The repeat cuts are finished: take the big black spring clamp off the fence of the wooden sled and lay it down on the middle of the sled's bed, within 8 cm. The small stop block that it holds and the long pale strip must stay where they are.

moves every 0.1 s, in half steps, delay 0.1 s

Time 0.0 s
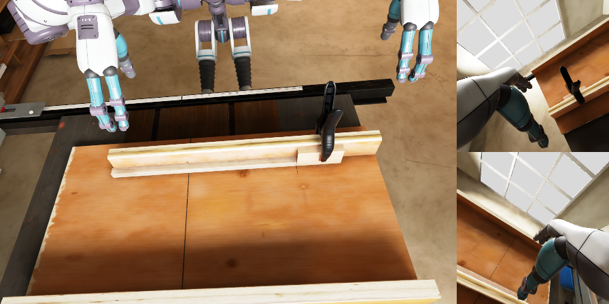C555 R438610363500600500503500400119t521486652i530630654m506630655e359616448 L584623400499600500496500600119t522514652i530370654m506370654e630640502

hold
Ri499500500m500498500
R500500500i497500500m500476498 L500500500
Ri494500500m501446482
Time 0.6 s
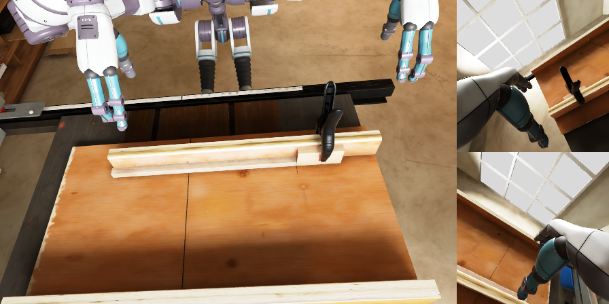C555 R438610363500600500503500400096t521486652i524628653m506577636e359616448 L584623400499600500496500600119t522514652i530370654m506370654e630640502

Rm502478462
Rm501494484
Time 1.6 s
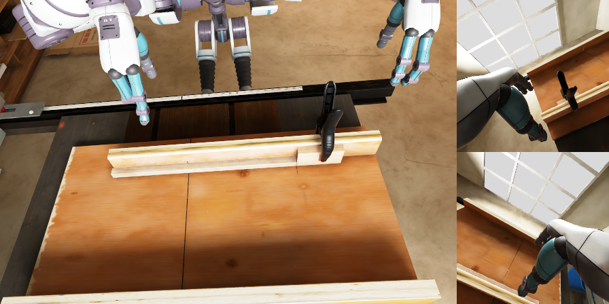C555 R454613366510599500503500400073t522492653i521617656m508554593e364618445 L580627397479598499496500600105t522504654i530380656m506378654e632644504

R593514519502500480500t500501500i500505499m500501500e532512480 L487524483499500540500t500498499i500501499m500504500
R595514519502500480500t500508501i500499500m500500498e534518478 L489526481497498540500t500501499i500498499m500503500
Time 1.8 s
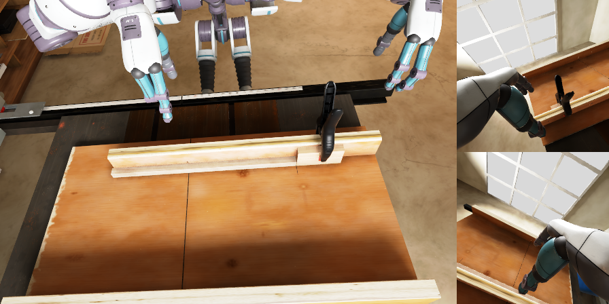C555 R465615368517598501503500400066t521497655i522613657m508554591e368620443 L578629395465594499497499600099t522500654i530382655m506381654e633647506

R595514517500500480500t500515502i500490501m500500496e536516479 L487526481497498540500t500485501i500510501m500508500
R597516519500500480500t501528502i502474502e534518480 L487528483499500540500t499500500i500499500m500501500
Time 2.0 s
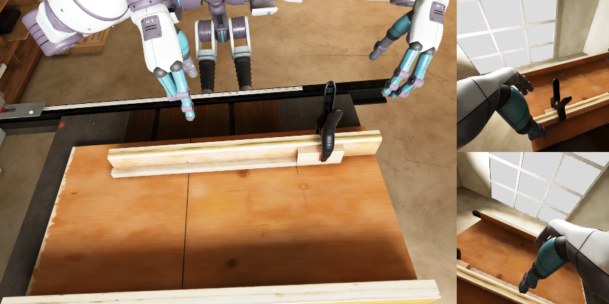C555 R476616370524597501503500400061t522502656i521613657m508554590e372621440 L576631393452588498496500600094t522498654i530384655m506384654e634650509

R595516519502500480500m500500496e536520481 L487530481499500540500t500504499i500498499m500498500
R595516519502498480500t500483497i500518497m500500505e540522479 L487528481497500540500t500510499
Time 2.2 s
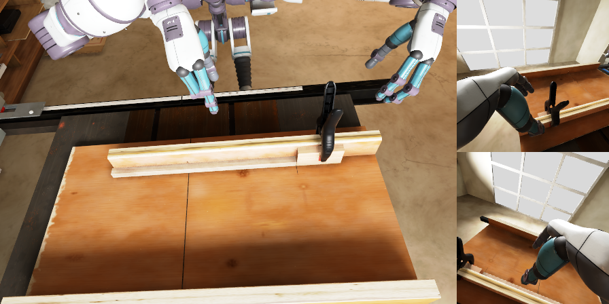C555 R486617372531595501503500400034t522520657i523595658m508554587e376623438 L574634391440580498497500600093t521497654i530383655m506384655e635652511

R595518517502498480500m500499504e538524481 L485528483497500540500
R595516517500500478500m500500505e542520481 L485528483499498540500t500502500
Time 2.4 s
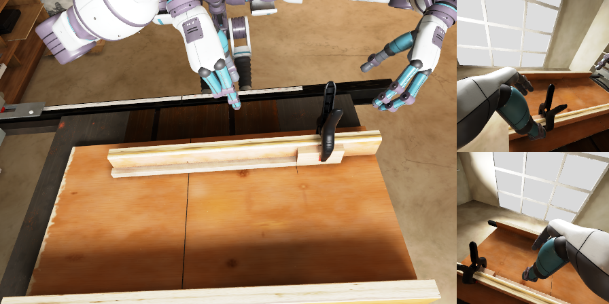C555 R497619374538592502504500400061t522503655i522614657m508554591e381625436 L572637389429570498497500600100t521502653i530382654m506382654e636655514

R595520517500500478500i499508498e542526481 L483528483499498540500
R595518517500500480500e546526481 L481528485499500540500
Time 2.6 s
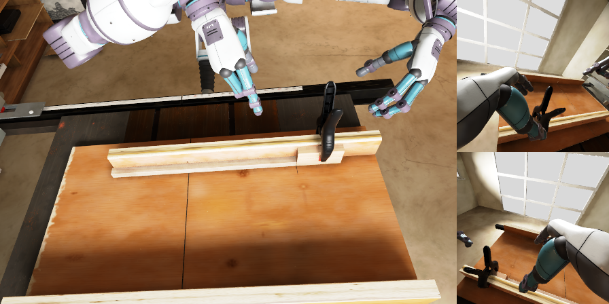C555 R508621376546589502503500400073t521494654i522622655m508554593e385628434 L570639387419559497496500600100t521502653i530382654m506382654e637658516

R597522519502500480500e550526482 L479528484497500540500
R597524519502500480500e547528484 L479528484499500540500
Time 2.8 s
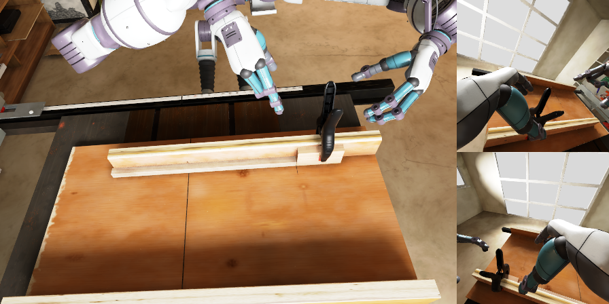C555 R519623378552586502503500400074t522494654i521622655m508554593e391630432 L567641385411546497497500600100t521502653i530382654m506382654e637660517

R589524517500500480500e545530483 L479526488499500538500
R579522514499500482500e541530487 L477522488497500536500e501518508
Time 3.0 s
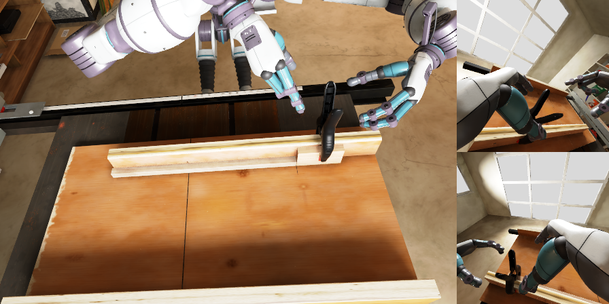C555 R529625380558582502503500400074t522494654i521622655m508554593e396633430 L565643384406533497497500600100t521502653i530382654m506382654e637663518

R563520511501500486500e535526491 L479518492498500528500e500522504
R546514507501500490500e525520494 L484510495500498520500
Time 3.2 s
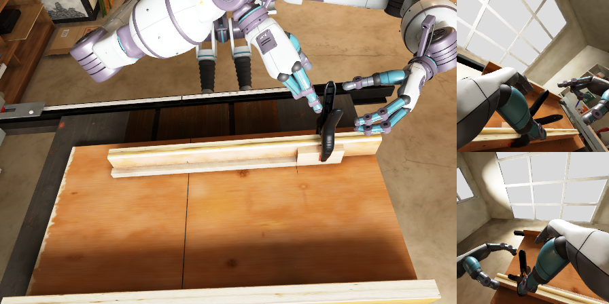C555 R537628381562579503503500400074t522494654i521622655m508554593e401636429 L563645383403523497497501600100t521502653i530382654m506382654e637665519

R526508504499500492500e510512497 L490510497501500512500
Re504506498 L496502500
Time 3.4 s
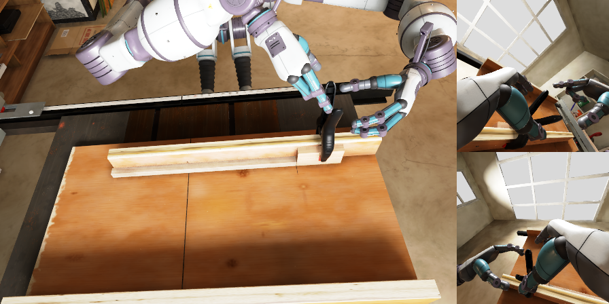C555 R540629381564577502504500400074t522494654i521622655m508554593e402637429 L562646382402518497497500600100t521502653i530382654m506382654e637667519

hold
hold
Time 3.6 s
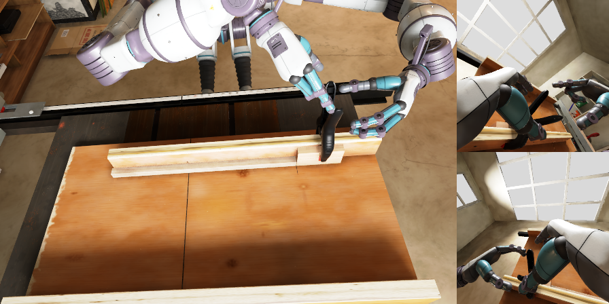C555 R541628381564577502503500400074t522494654i521622655m508554593e402637429 L562646382402517497497500600100t521502653i530382654m506382654e637667519

R500502502
hold
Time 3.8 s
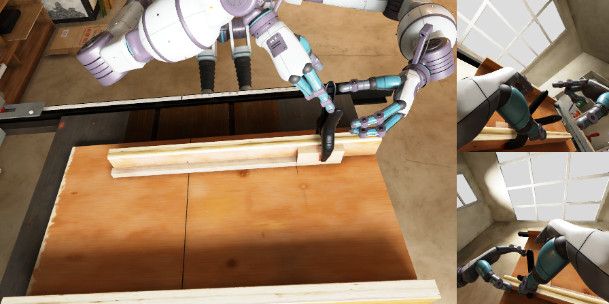C555 R540629382564576502503500400074t522494654i521622655m508554593e402638429 L561646382402517497497500600100t521502653i530382654m506382654e637667519

R502504500t500501500i500499500 L496500500t500499500i500504500m500502500
R512518499t500504500i500496500 L482502501t500496500i500507500m500505500
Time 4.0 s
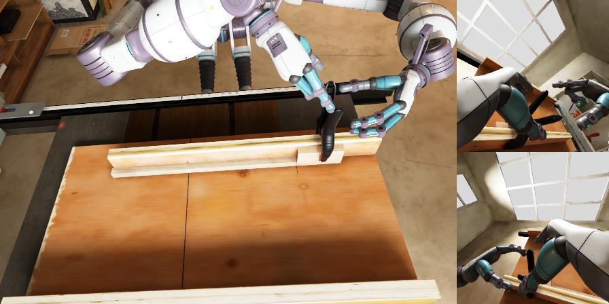C555 R541629382564576502503500400074t522494654i521622655m508554593e402638429 L561646382402517497497500600099t521502653i530383654m506382654e637667519

R524530500i500496500 L468506500
R528536498t500503500i500496500 L462508497t500496500i500507500m500505500
